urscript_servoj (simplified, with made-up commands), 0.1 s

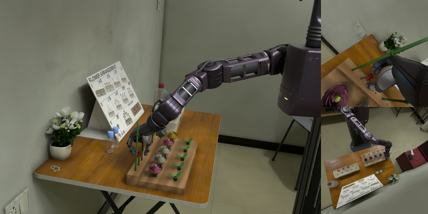R joints 79 -6 -103 54 48 -76 80, 604 61 93, -5 -19 -98, 98 -20 -1, 29, tips 13 19 105, 20 60 105, 5 60 106, -9 33 56, -18 33 50. Torso joints 572. Base. Camera 559 1144 616, -1 -95 -31, -100 -1 7
servoj([1.3711, -0.1005, -1.8022, 0.9370, 0.8406, -1.3181, 1.3938])
rq_move(164)
set_thumb([0.013, 0.019, 0.105])
set_index([0.020, 0.060, 0.105])
set_middle([0.005, 0.060, 0.106])
set_ring([-0.009, 0.033, 0.056])
set_little([-0.018, 0.033, 0.050])
set_torso([0.572])
set_base([0.000, 0.000, 0.0000])

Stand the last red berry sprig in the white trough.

servoj([1.3515, -0.1057, -1.7900, 0.9198, 0.8145, -1.3095, 1.3895])
set_little([-0.018, 0.033, 0.049])
set_base([0.000, 0.000, -0.0003])
